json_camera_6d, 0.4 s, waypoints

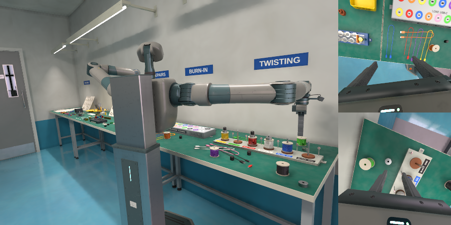R 756 115 1118, 7 98 16, -57 17 -80, 54. L -274 -83 1719, 6 99 16, 84 3 -53, 128. Base. Camera 456, -6 -99 -16
{"right": {"position": [0.756, 0.115, 1.118], "rotation": [0.818, 0.038, -0.574, -0.571, 0.169, -0.803], "gripper": 0.054}, "left": {"position": [-0.274, -0.083, 1.719], "rotation": [0.531, -0.166, 0.831, 0.845, 0.030, -0.534], "gripper": 0.128}, "base": [0.000, 0.000, 0.000]}

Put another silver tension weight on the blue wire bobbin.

{"right": {"position": [0.793, 0.146, 1.135], "rotation": [0.607, 0.083, -0.790, -0.792, 0.146, -0.593], "gripper": 0.054}, "left": {"position": [-0.274, -0.083, 1.719], "rotation": [0.531, -0.167, 0.831, 0.845, 0.030, -0.534], "gripper": 0.128}, "base": [0.000, 0.000, 0.000]}
